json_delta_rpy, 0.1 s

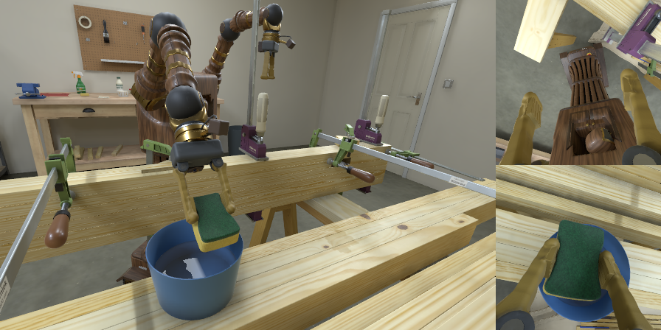R 507 -711 966, 48 -46 -75, -70 -71 -1, 49. L 430 -27 1180, 0 0 -100, 0 -100 0, 100. Camera 668 -1054 1187, -26 90 -34, 95 30 6

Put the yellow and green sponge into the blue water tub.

{"right": {"position": {"x": -2.0, "y": -0.7, "z": 0.8}, "grip": 0.48}}
